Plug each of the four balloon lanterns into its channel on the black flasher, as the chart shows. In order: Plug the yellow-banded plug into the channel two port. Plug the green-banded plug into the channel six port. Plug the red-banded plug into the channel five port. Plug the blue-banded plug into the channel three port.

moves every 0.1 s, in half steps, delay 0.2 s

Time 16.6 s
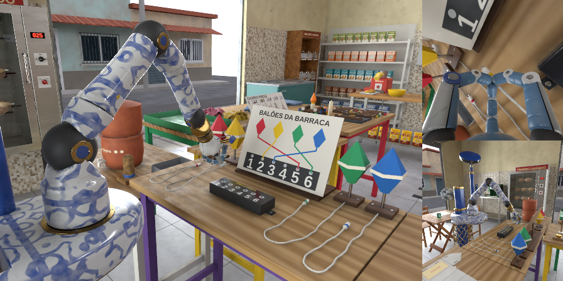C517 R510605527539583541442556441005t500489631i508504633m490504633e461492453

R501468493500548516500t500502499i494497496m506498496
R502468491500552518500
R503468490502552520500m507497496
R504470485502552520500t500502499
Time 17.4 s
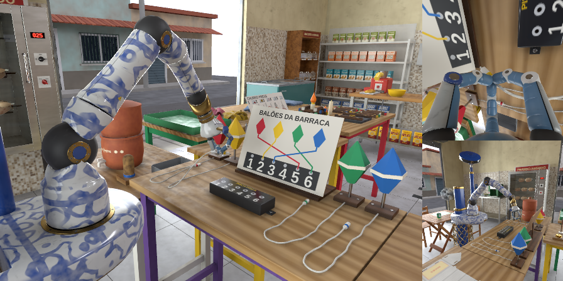C517 R511592522537591516408538496003t500491630i508503633m490503633e464490448

R510484472507546529500t500501500
R512488471508546530500
R513488469510546532500
R511492468513544532500i493498495
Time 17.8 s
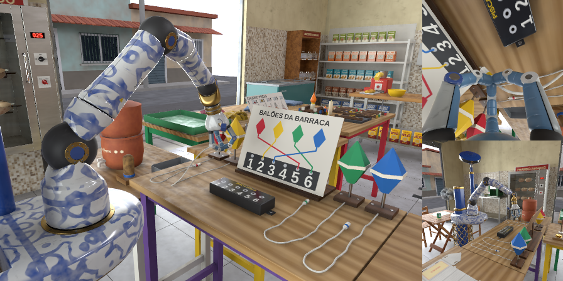C517 R512587517522597508407519531003t500492630i508503633m491503633e468490445

R511494465516544531500
R512494463516542531500
R512496463520542532500
R512500463523542532500
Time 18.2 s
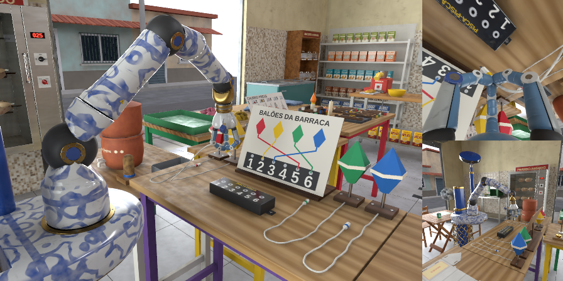C517 R514586510504599513421495561002t500492630i508503633m491503633e473490438

R511500462525540529500
R510502464527538527500
R511508462529538527500
R511514462532538524500
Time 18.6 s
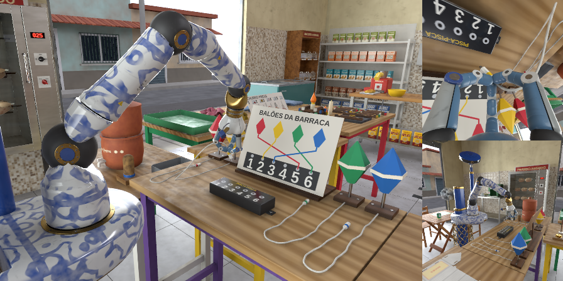C517 R516585504488595530447469579002t500492630i508503633m491503633e478490427

R510522464530534520500
R507532467527528517500
R505540475519520511500i493498496
R503542484510512506500
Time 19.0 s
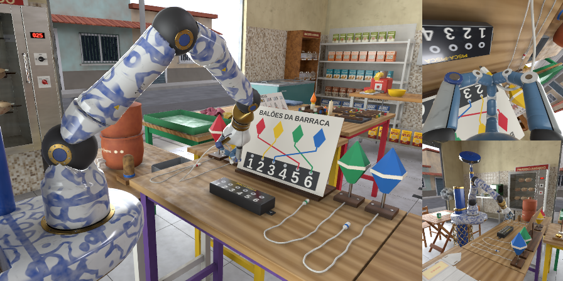C517 R517587497484583553476445580002t500492630i508503633m491503633e483490412

R501534493
R500524497i494499497m506499497
R501512498
hold
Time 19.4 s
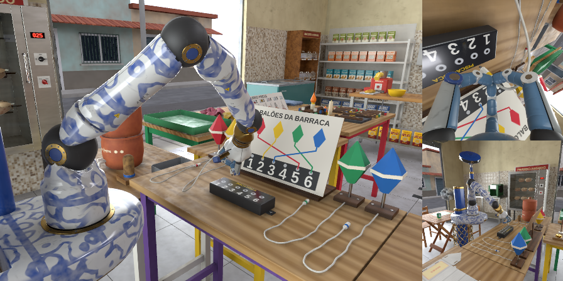C517 R518595493485577562488436576002t500492630i508503633m491503633e488496404

Ri494498496
hold
R498502499502502501500t500500501i495499497m505499497
R493512499
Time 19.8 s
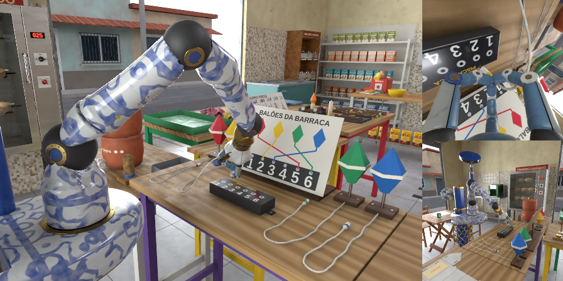C517 R518597493485577562488436576002t500492631i508503633m491503633e489497404

R488524498502502504500
R492524501i494499497
R499518502t500501500i494498496m506499496
R500512503
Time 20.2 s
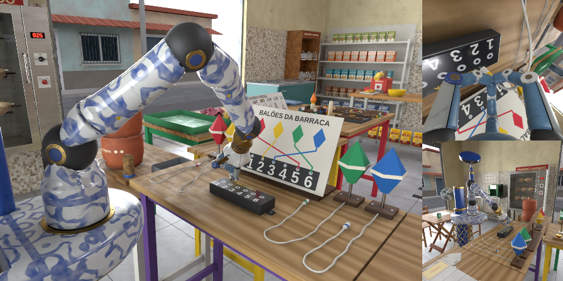C517 R517599493485576563490435576002t500492631i508503634m491503633e490499403

R500508506
R502506504
R502506501
R501508496i493498496m506498496
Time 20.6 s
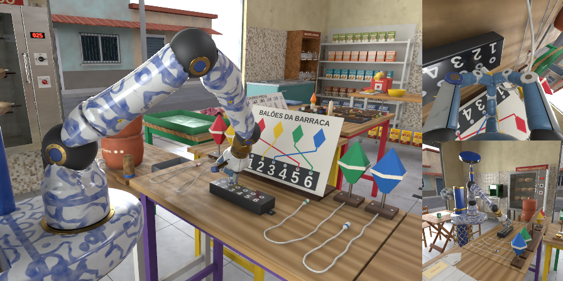C517 R517602494484576563490435576002t500492631i508503634m491503633e492501403

R501508493500500497500t500501500i493497495m507498495
R501506490494498495500i492497495m508497495
R501506490487498494500
R501506496475500492500t500501499
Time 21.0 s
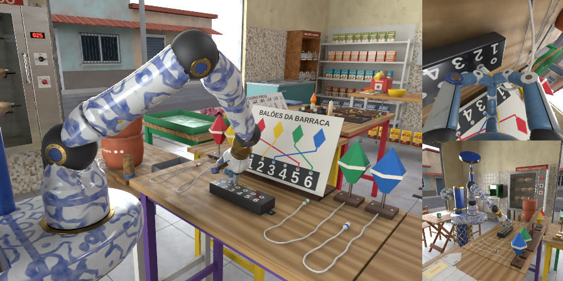C517 R517603493485576563489435575002t500493631i508504634m491504634e492502403

R500504500466500490500
R499504502465500489500m508496495
R500502500469500490500
R500502500480500493500
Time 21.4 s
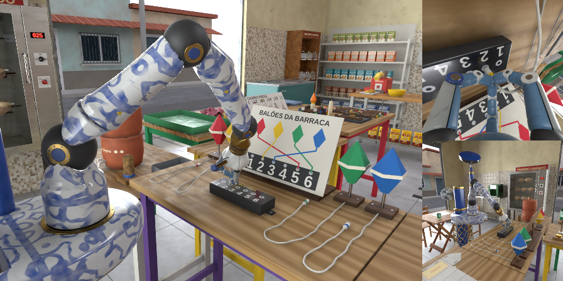C517 R517604492489586551485448584002t500493631i509504634m491505633e487495413

hold
hold
R503504500
R503506500
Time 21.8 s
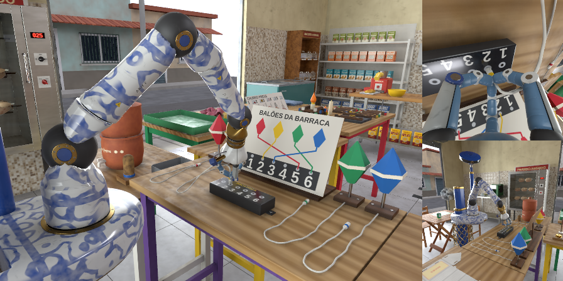C517 R517604492493592538483461591002t500493631i509504634m490504633e481491423

R502508501
R502512501
R502516501
R501518498i491496495
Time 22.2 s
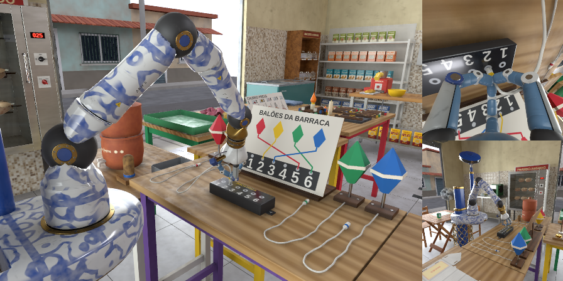C517 R517604492493592538483462591002t500493631i509504633m490504633e481491423

R501520498
R500516500
R500516500
hold
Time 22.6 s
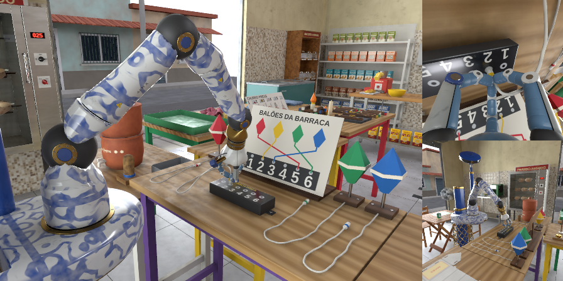C517 R518605492494592538483462591003t500493630i509504633m490504633e482492424

hold
R500508500500500500500t500499500i493497496m507498496
R498500499t500493502i501501499m499502499
R498496499502502501500t500486503i509507500m492506500
R500490497t500485503i512508500m489508500
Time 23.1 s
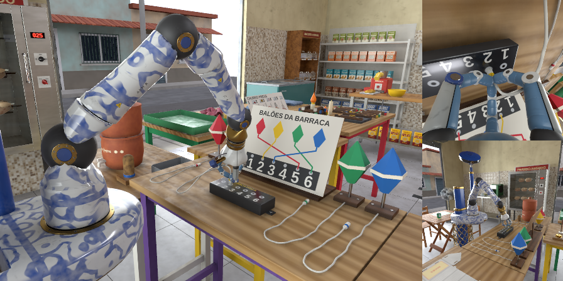C517 R517605492494592538483462591003t500493630i509504633m490504633e482492423

R501482493501500498500t500490501i511507501m489507501
R502476488m494504500
R503466481
R505458475
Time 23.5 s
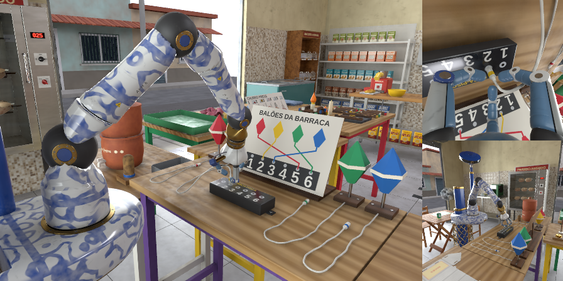C517 R518603491494592539484461591028t500477633i519511633m481511633e481491422

R505446473
R506436471500506503500
R508426465500520506500
R513424459504536508500
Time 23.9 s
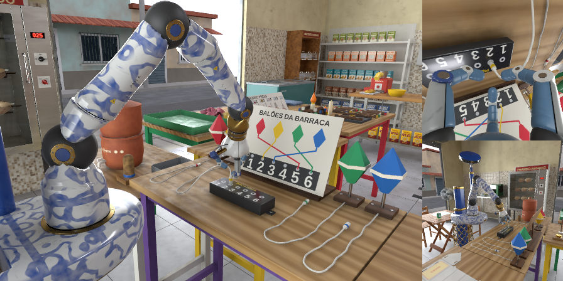C517 R518595486495592539484461590033t500476633i521512633m479512632e476486418

R527430455505548512500
R545442452507556516500
R567464454508558515500
R578488456508560515500
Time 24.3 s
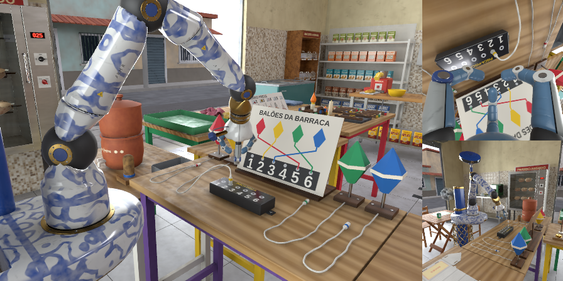C517 R522579478499591542508458591033t500476633i521512633m479512632e466478413

R585510461510560516500
R585524467511560515500
R583534473511558515500
R582540477513560513500
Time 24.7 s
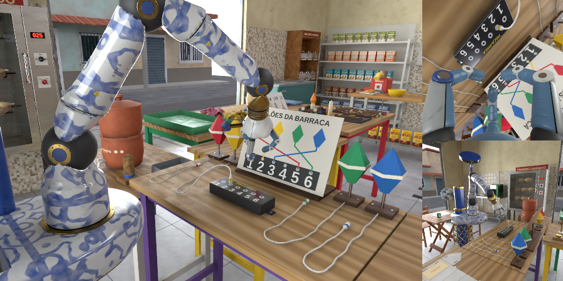C517 R538575469508588546550457575033t500476633i521512633m479512632e469479410

R581548481513560513500
R576554488513560513500
R571562497515560513500
R561568504517558511500
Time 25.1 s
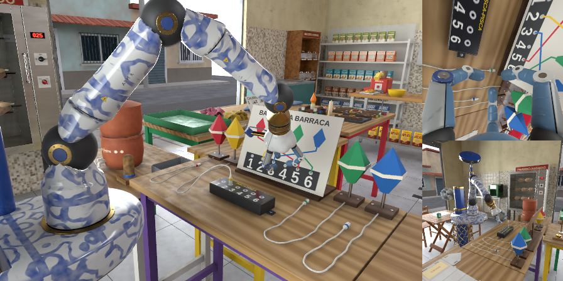C517 R556583464519586547581459542033t500476633i521512633m479512632e479487411

R549568510515552510500
R533564517514546509500
R521556518510538506500
R514548517509528505500
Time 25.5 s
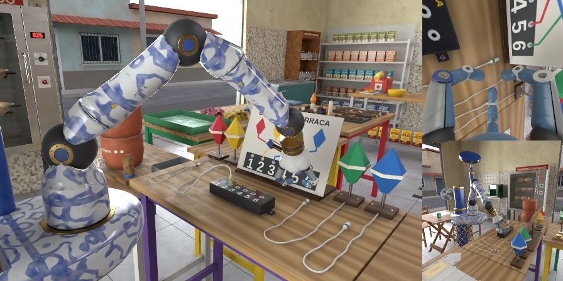C517 R569597464529584546594466501033t500476633i521512633m479512632e488497414

R510536516506518502500
R507524511503510500500
R503512505
R500504503500500500500
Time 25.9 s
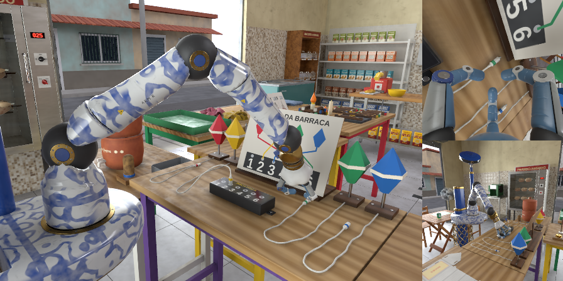C517 R573607468535582545593472478033t500476633i521512633m479512632e493503417

hold
R500500500500500500500
R502502501t500503500i497498500m502499501
R507510511500502500500t500503499i497498498m502499499
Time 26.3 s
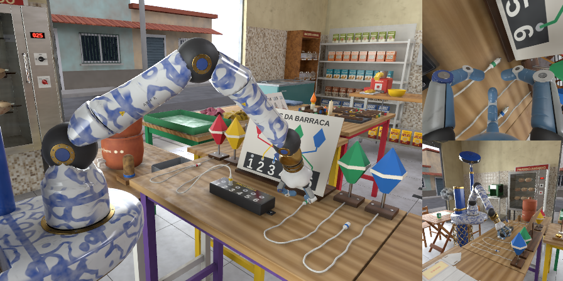C517 R574609468536582544593472476033t500476633i521512633m479512632e493504418

R513522522t500507497i492495495m507496496
R518534528500504500500t500501499i498499499m502499499
R519540527t500503498i495497497m506497497
R514538517t500497502i503502503m498501503
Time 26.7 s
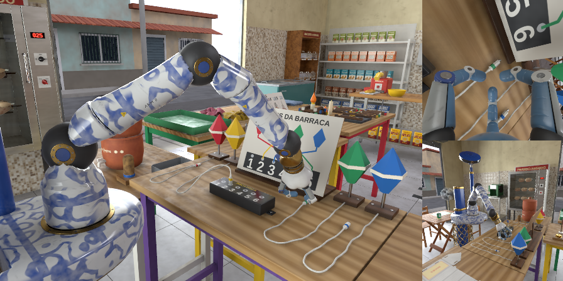C517 R575611471536582544593472476026t500480632i518510631m481511631e495507420

R509530508498502499500m498501502
R506520502
R503514503
hold
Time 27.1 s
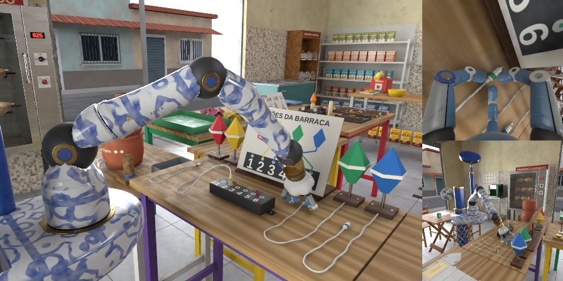C517 R578619474537582543592472474025t500479632i517510632m483510632e498514424

hold
Rt500503500i497499499m502499500
Rt500506500i495497499m504497500
Ri495497500
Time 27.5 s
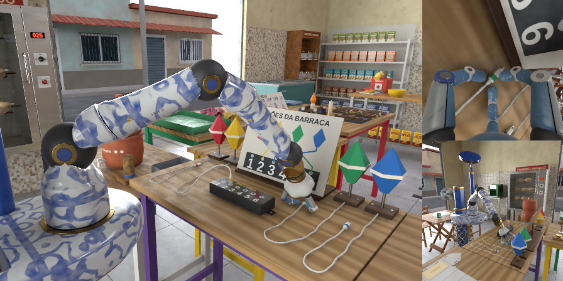C517 R579620475537582543592472474027t500479632i519511633m482511632e498516424

Ri496498500m504497500
Rt500503500i496498500m504497500
Rt500503501i496498500m504497500
Rt500503501i496497500m504497500
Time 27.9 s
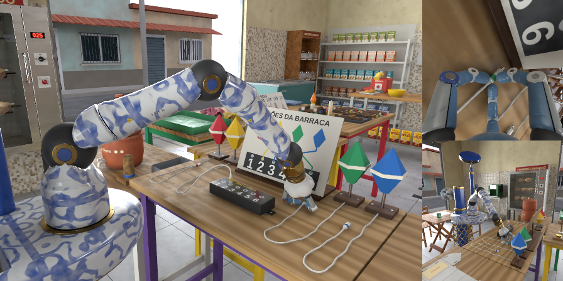C517 R579620475537582543592472474016t500485632i513508632m486508632e498516424

Rt500504500i501500500m504498500
Rt500500499i499499499m501500499
Rt500502497i496498497m504498496
Rt500503497i494497497m504497496
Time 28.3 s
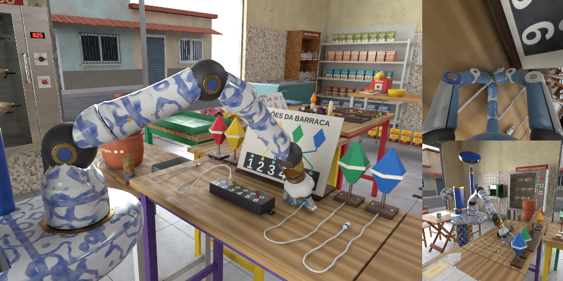C517 R579621475538582543592471474010t500488633i512507633m489506633e498516424

Rt500503498
R500500500i496498499
R500498500i498499500
R500494500
R500486500
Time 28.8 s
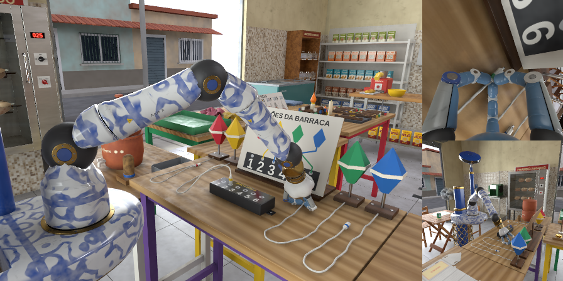C517 R579621475538582543592471474008t500488632i509505631m490506632e498516424

R500476500t500502499m502497498
R497464497m502497498
R497456495t500502499
R495452493i498499499m503498498
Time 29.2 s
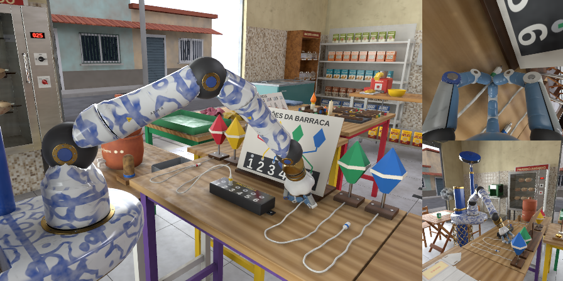C517 R579618475538582543592471474006t500488632i509505631m491506632e497514424

R495456493
R494466495
R495480496
R498490499
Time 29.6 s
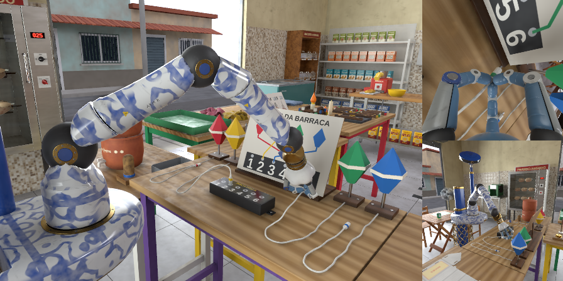C517 R578608473538582543592471474006t500488632i508505631m490505632e494507424

hold
hold
R500484500494490500500
R500468500484482500500
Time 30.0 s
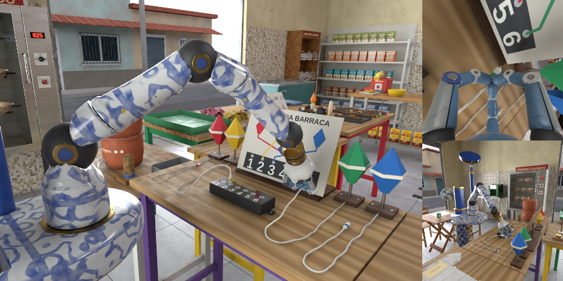C517 R577606473538582543592471474006t500488632i508505631m490505632e492505424

R497458500477472499500
R496454502473466498500
R493452499469460497500t500503499i498499499m504498498
R489452501464458496500t500503498m505498497
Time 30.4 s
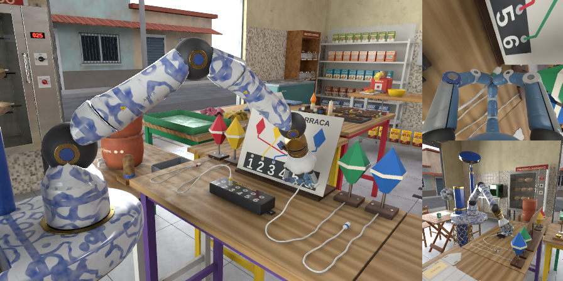C517 R577600473533586539594469488005t500488632i508505631m490505632e490503428

R484454500463456495500t500504498i497498498m505497497
R482456500463456495500
R474458499465456495500
R470462498464456493500i498499500m505497497
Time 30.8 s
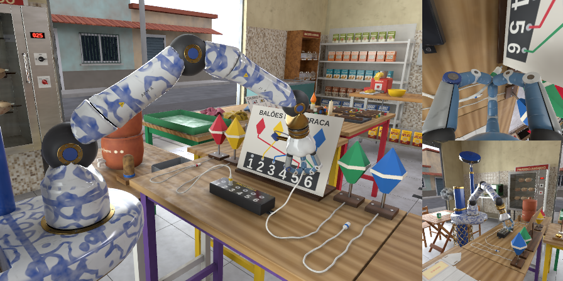C517 R575590473526593526591468525005t500489632i508505630m491505632e487501433

R464466499464456493500
R462472499464456493500
R457478498465456492500
R454482498465456489500
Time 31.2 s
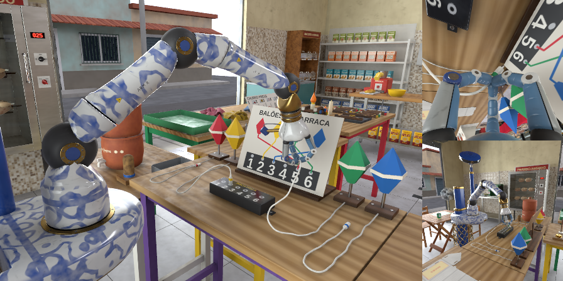C517 R569582472525596510576474560003t500489632i506503629m491506632e481497438

R452488499465456489500
R450492497465454489500
R449498496466454487500
R449502496468454489500
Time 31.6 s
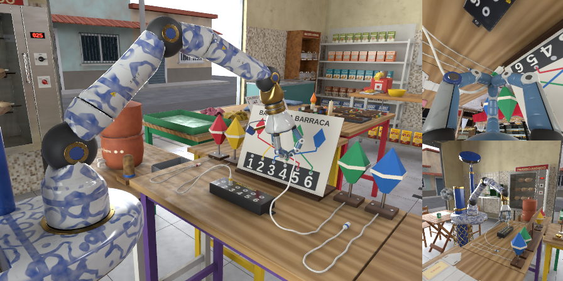C517 R559578471531595495551488585002t500489632i506503630m491506632e471490441

R450510497469456487500
R456520497469456484500
R461532496469454484500t500504498
R469542497472454484500m505496496e458502535
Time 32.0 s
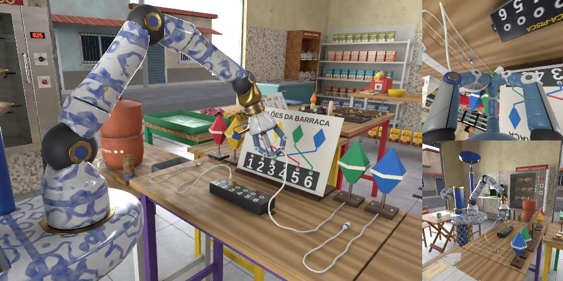C517 R549578469543589486519506598002t500490632i506503630m492506632e460484443

R477548499476460485500t500503499i500500501m504497498
R482552500479466488500t500503498i499499500m504497497
R488552498486478491500t500504498m505496497
R493548499494488495500i498499499m506496496
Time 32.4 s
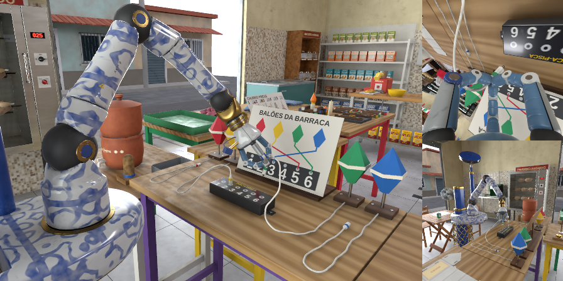C517 R543586469558580486488526596002t500490632i506503630m492506633e451484449

R497536500t500503498i499499500m504497497
R500524500
hold
R498504499
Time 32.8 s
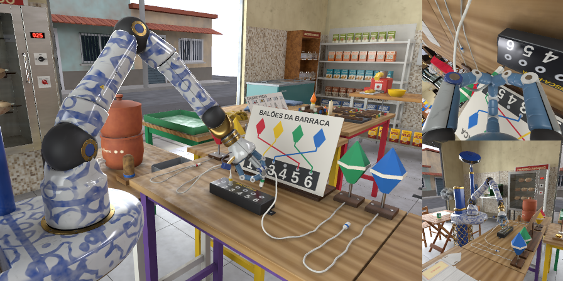C517 R542596468563577488479532592002t500490633i506503630m492506633e448490459

hold
hold
R504510495503500500500
R505518491506502500500
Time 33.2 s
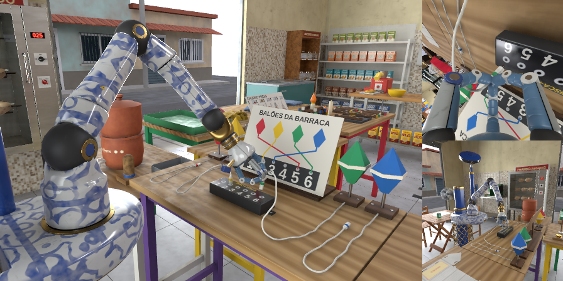C517 R542598468563577488479532592002t500490633i506503630m492506633e448491460

R504520493
R504514498
R504510501
R505508504
